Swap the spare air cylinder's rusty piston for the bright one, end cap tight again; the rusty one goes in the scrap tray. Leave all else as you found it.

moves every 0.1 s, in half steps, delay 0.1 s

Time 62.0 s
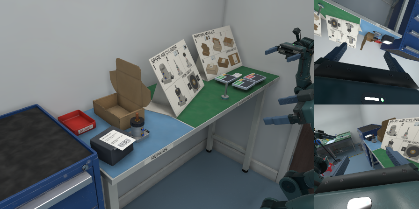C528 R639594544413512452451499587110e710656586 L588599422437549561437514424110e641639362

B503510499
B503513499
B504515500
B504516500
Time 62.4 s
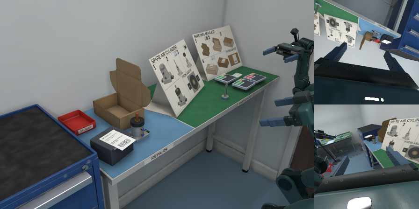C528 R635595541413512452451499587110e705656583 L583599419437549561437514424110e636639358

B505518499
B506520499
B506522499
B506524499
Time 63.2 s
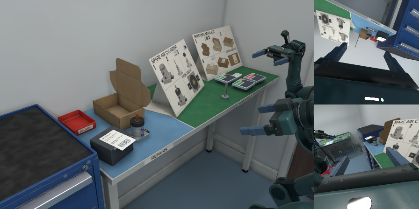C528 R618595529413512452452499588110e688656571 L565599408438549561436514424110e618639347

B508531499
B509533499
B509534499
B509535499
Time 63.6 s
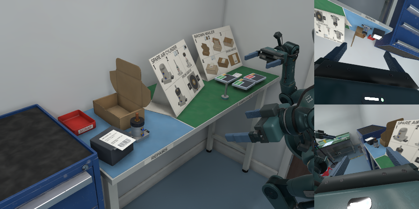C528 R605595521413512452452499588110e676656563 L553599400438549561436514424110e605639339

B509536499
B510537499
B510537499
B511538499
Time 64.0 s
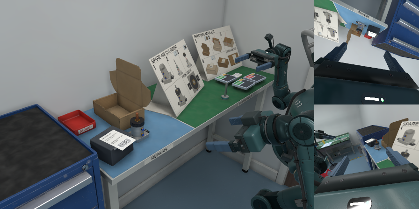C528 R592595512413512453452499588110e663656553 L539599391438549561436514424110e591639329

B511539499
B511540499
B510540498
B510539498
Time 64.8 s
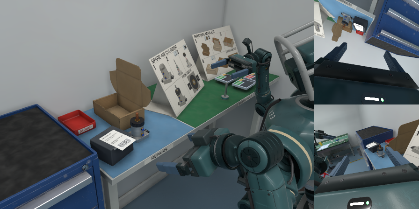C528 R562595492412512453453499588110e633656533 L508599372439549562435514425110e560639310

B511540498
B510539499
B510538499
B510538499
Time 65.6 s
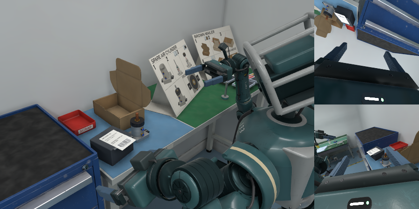C528 R534595474412512454454499589110e605656514 L479599354439549562435514425110e530639292

B509534499
B509532499
B508530499
B508528499
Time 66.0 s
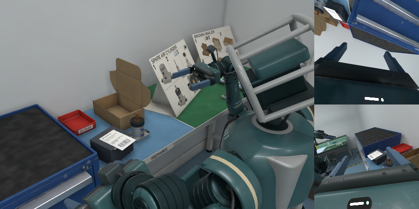C528 R521595466412512454454499589110e593656506 L466599346439549563435514426110e517639284

B507527499
B507526499
B506524499
B506523499
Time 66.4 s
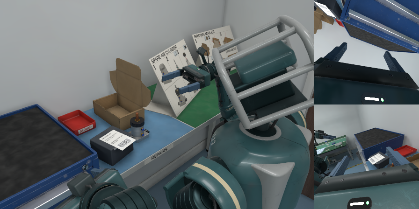C528 R512595460412512455454499589110e584656500 L456599340440549563434514426110e507639278

B506521499
B505519499
B504517500
B504515500
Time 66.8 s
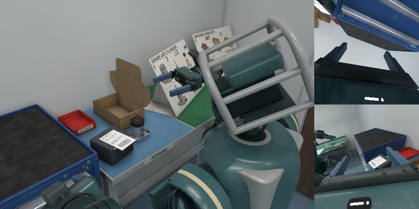C528 R504595455412512455454499589110e576656495 L448599335440549563434514426110e499639273

B504513499
B503511499
B502509500
B502507500
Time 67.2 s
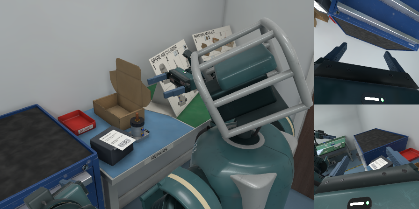C528 R500595452412512455454499589110e572656492 L444599333440549563434514426110e495639270

B502505500
hold
hold
hold
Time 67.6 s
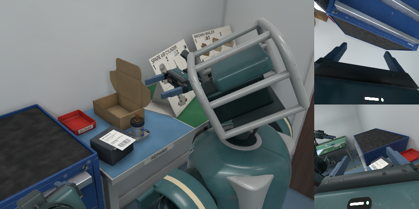C528 R499595452412512455454499589110e571656492 L443599332440549563434514426110e494639270

R502500501 L500500506497502501500
R506500502 L498502516492506503497
R509498504 L494504530485510505500
R513498505 L492506540480514507497
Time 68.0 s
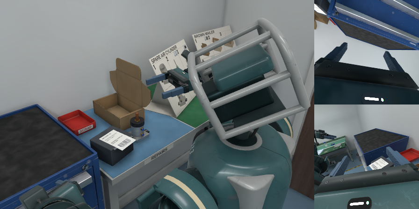C528 R500594452412512455454499589110e572656492 L442599336441552562431508428107e491637269

R517498507 L491506550475518509500
R519498507 L493506555473520508497
R519498507 L492508557472522510500
R519498507 L490508556472522510500
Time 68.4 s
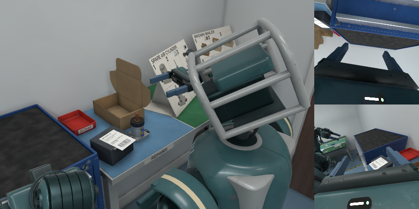C528 R504594454412512455455499589110e575657492 L440601347447560560421489440102e480627271

R519496507 L490506556472522510500
R519498507 L490506556472522510495
R519498507 L490506556472520510500
R519498507 L494504558472520510500
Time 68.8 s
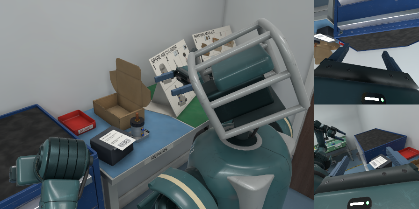C528 R508593455412512455455499589110e577657493 L438602360451569554414472458097e465618278

R519496507 L504502560475522509500
R519498506 L517498565475524507500
R519498506 L534492572475526507500
R519498507 L547488577475528507500e428448603
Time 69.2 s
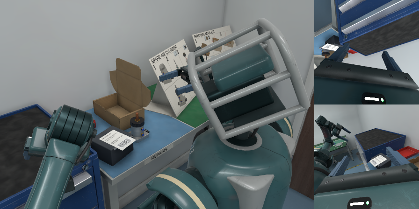C528 R512593456412513455455498589110e580657493 L441602375456576548410460481097e448609295

R520496510 L557486579476528506500e443438609
R520496508 L560484580477528504500e463428604
R519498507 L561486583477528504500e482420594
R519498507 L562484581477528504500e501412584
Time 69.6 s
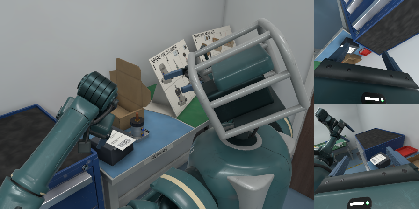C528 R516592458411513455455498589110e583657493 L454599393463583542410456509097e439594318

R519498507 L561484578477528504500e514412577
R519498507 L559486580479530504500e526416575
R519498507 L556488581479530504500e526430586
R517498507 L553490582479530504497e527444593
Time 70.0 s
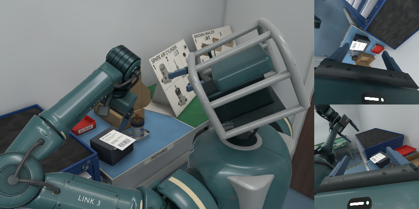C528 R520592460412513455455498589110e585657493 L467595411469589534417457535097e443575336

R513498505 L546502585480530501500e525464592
R509498504 L535514585481530499500e520482590
L522528589483532500500e514500590
L515536590486534498500e511514586
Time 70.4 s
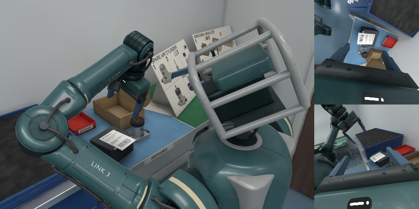C528 R523591461411513455455498589110e586657493 L475598430476593527428464560094e448570357

L513540591484534496500e513522585
L511542591484534496496e518524585
L510542592486534497500e524526585
L510542592486532497497e531526584
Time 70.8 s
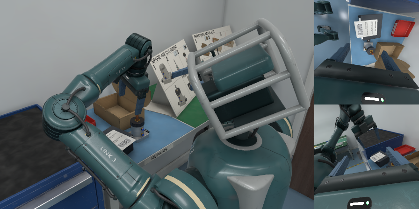C528 R522591461412513455455498589110e586657493 L477606447484596521443474578090e451574371

L510542592486532497500
L511540591486534497500
L509540584484534496500
L506538571486532497494
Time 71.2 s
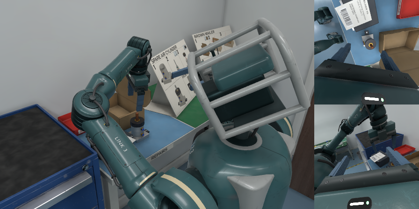C528 R522591461412513455455498589110e586657493 L479616469492599511467487594090e463582395

L506536550487534495500
L503534529489534496497
L501528513491530494500
L501522503491524494500
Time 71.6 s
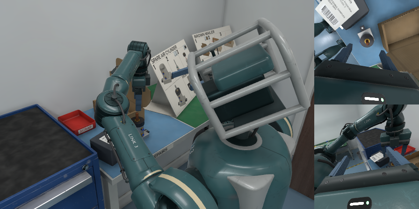C528 R522591461412513455455498589110e586657493 L480623477496600504489496599081e471587403

L501514498493518495500
L500508500497510497500
L500504500
hold
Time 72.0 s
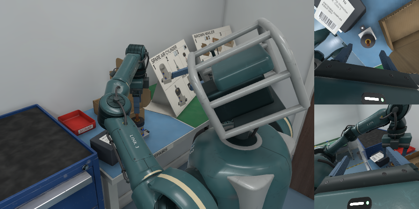C528 R522591461412513455455498589110e586657493 L481626477500600500500500600081e472590405

hold
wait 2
L498512499500500500497
L497526501500500500495
R500500500 L497546503
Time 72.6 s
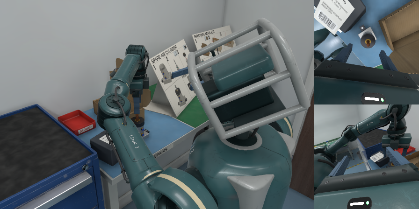C528 R522591461412513455455498589110e586657493 L480628477500600500500500600076e471591405

L496562505500500500495
L496562505
L497554503500500500497
L498536499
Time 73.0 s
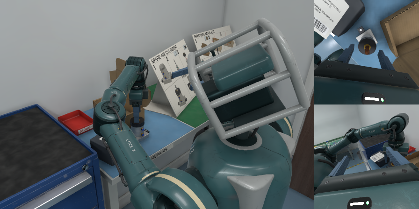C528 R522591461412513455455498589110e586657493 L479640478500600500500500600068e467597405

L500518500
L500508500
hold
hold
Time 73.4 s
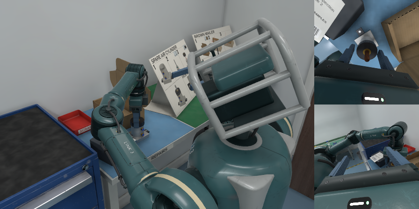C528 R523591461412513455455498589110e586657493 L479644478500600500500500600068e466599405

L500498500500500500460
L500498500500500500460
L500500500500500500460
L501500498500502500460
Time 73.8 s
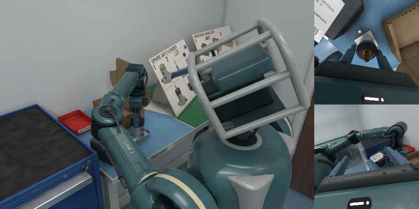C528 R523591461412513455455498589110e586657493 L479644478500600500500500600058e466598405

L501500498500496500490
L501498498500470500490
L501498498500440500490
L501498498500414500500
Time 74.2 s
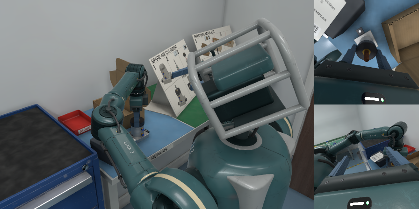C528 R522591461412513455455498589110e586657493 L479644478500600500485500599058e467598405

L501496498500396500500
L501496498500390500500
L501496498500392500500
L500496500500392500500
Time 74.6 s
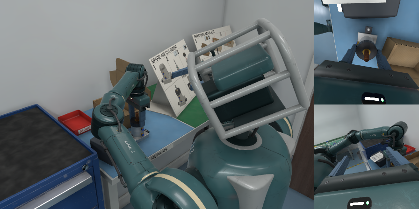C528 R522591461412513455455499589110e586657493 L479644478500600500420500560058e467597405

L500498500500392500500
L500498500502392501500
L498498499502392501500
L498498499500392500500
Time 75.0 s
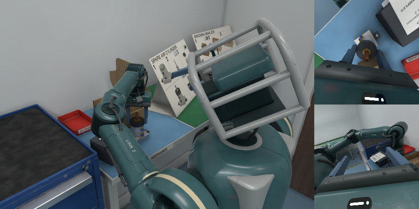C528 R523591461412513455455498589110e586657493 L479644478500600500402500482058e467596405

L498498499500392500500
L498498499500392500500
L498498499500392500500
L498498499500392500500e506482496
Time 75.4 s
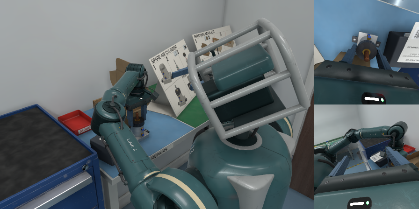C528 R523591461412513455455498589110e586657493 L480644478500600500437500422058e468594405

L496498499499392502500
L496498499499390502500
L497498497499390502500
L497498497499390502500
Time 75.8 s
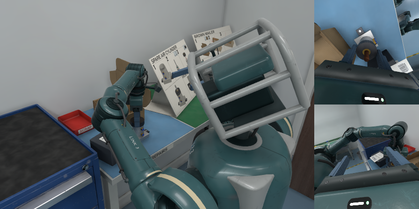C528 R523591461412513455455499589110e586657493 L480644478501600500524500403058e469591404

L497498497499394502500
L497498497499408502500
L497498497499424502500
L497498497499456502500
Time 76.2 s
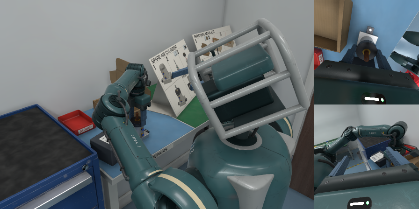C528 R523591461412513455455499589110e586657493 L480644478501600500583500445058e470589404

hold
hold
L500500500500500500500
hold
hold
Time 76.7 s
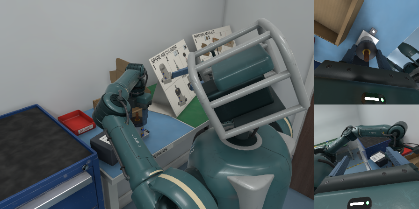C528 R523591461412513455455498589110e586657493 L480643478501600500590500456058e470589404

hold
L500500500500500500510
L500500500500500500508
hold
hold
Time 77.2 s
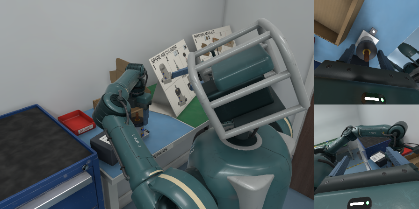C528 R522591461412513455455498589110e586657493 L480643478501600500590500456066e471589404

L501500498500502500505
L499500497499522502500
L497498497499550502500
L499500497500576500500
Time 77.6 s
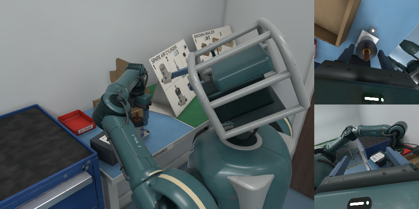C528 R523591461412513455455498589110e586657493 L479643478500600500580500440071e470589404

L498500499500594500500
L500500500500604500500
L500500500500606500500
L500500500500606500500
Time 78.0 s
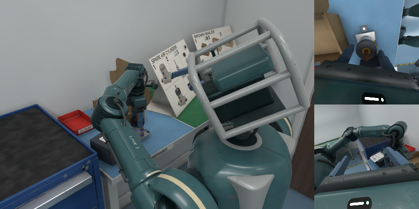C528 R523591461412513455455498589110e586657493 L479643478500600500517500401071e468591404

L499500502500606500500
L499500502500606500500
L500500500500608500500
L500500500500606500500
